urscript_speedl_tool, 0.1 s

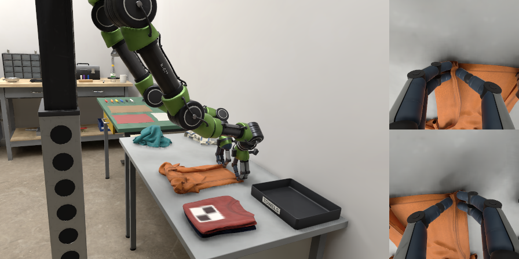R 227 553 1233, 0 100 0, 41 0 -91, 7, tips 0 -11 142, 12 13 144, -12 13 144. L 168 550 1367, 0 100 0, 40 0 -92, 7, tips 0 12 142, 12 -12 144, -12 -12 145. Base. Camera 1372, 1 27 96, 100 -5 0

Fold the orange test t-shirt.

speedl(in_tool([-0.012, 0.012, 0.002, 0.00, 0.00, 0.00]), a=5) # right
rq_move(255) # right
set_thumb([0.000, 0.012, 0.004]) # right
set_index([0.000, -0.016, -0.004]) # right
set_middle([0.000, 0.000, 0.000]) # right
speedl(in_tool([-0.004, -0.018, -0.001, 0.00, 0.00, 0.00]), a=5) # left
rq_move(255) # left
set_thumb([0.000, -0.016, -0.004]) # left
set_index([0.000, 0.000, 0.000]) # left
set_middle([0.000, 0.011, -0.007]) # left
set_base([0.000, 0.000, 0.00])
